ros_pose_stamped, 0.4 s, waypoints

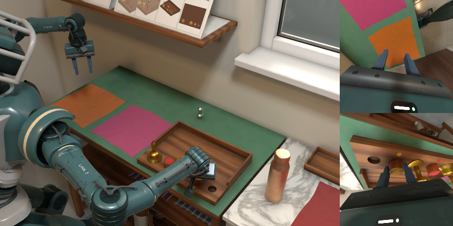R 363 -529 46, 43 24 -87, -50 86 0, 37. L 429 101 210, 1 0 -100, -78 62 -1, 44. Base. Camera -374 -1018 983, 62 51 -60, 63 -78 -2
right_pose: {position: {x: 0.3630, y: -0.5290, z: 0.0462}, orientation: {x: -0.252, y: 0.934, z: 0.064, w: 0.246}}
right_gripper: {position: 0.0366}
left_pose: {position: {x: 0.4295, y: 0.1013, z: 0.2102}, orientation: {x: -0.436, y: 0.900, z: -0.002, w: 0.002}}
left_gripper: {position: 0.0445}
base: {forward: 0.0000, left: 0.0000, turn_left: 0.000}

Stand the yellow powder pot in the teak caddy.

right_pose: {position: {x: 0.3632, y: -0.5290, z: 0.0443}, orientation: {x: -0.252, y: 0.934, z: 0.064, w: 0.247}}
right_gripper: {position: 0.0466}
left_pose: {position: {x: 0.4295, y: 0.1014, z: 0.2103}, orientation: {x: -0.436, y: 0.900, z: -0.002, w: 0.002}}
base: {forward: -0.0001, left: 0.0000, turn_left: 0.000}
